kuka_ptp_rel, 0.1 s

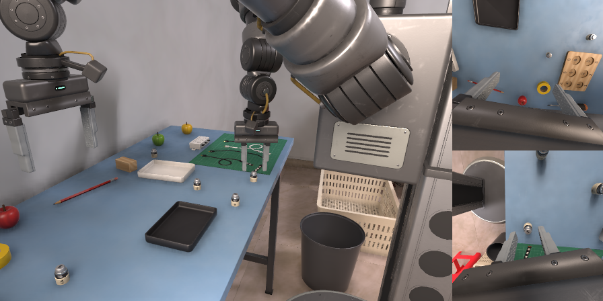R joints 121 -14 -118 127 -45 5 -69, 308 10 45, 0 0 -100, 91 42 0, 44. L joints -41 138 37 101 -68 31 138, 507 414 192, 0 0 -100, 0 100 0, 110. Torso joints 594. Base. Camera 58 728 370, 40 -85 -35, -91 -42 0

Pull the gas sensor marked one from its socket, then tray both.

R: PTP_REL {A1 -0.74, A2 -0.30, A3 -0.51, A4 -0.24, A5 -0.04, A6 -0.66, A7 -0.16}
R: GRIP(33.5)
